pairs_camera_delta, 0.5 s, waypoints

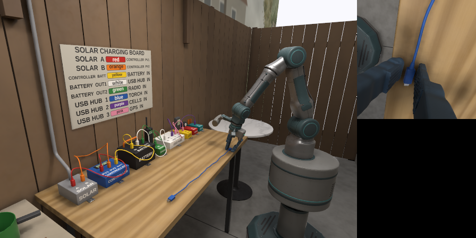R 299 175 1229, -17 88 44, -78 -40 48, 22. Base. Camera 513, 0 -96 -27

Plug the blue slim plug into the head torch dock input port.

position x=-1 y=+4 z=+1 rotation rx=-0.2 ry=+0.0 rz=+0.0 grip=-22 | base forward=+0 left=+0 turn_left=+0.0
